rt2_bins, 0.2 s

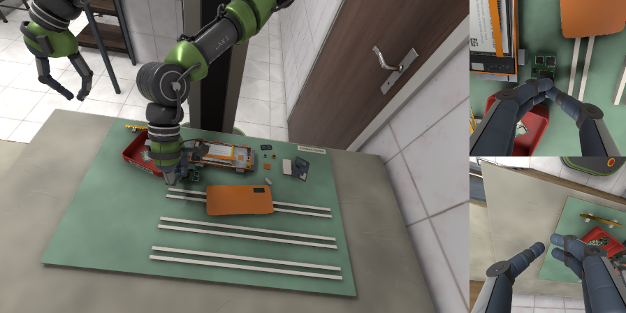R 384 -302 980, 25 8 -97, -32 95 0, 8, tips 0 -13 145, 12 12 147, -12 12 147. L 516 -34 883, -9 11 -99, 99 -5 -9, 0, tips 0 6 144, 12 -2 144, -12 -10 148. Base. Camera 797 59 1388, -57 7 -82, -6 99 13

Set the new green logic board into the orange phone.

0 128 128 128 128 128 128 239 128 128 128 128 128 128 128 128 128 128 128 144 128 128 128 255 128 128 128 128 128 128 128 128 128 128 128 128
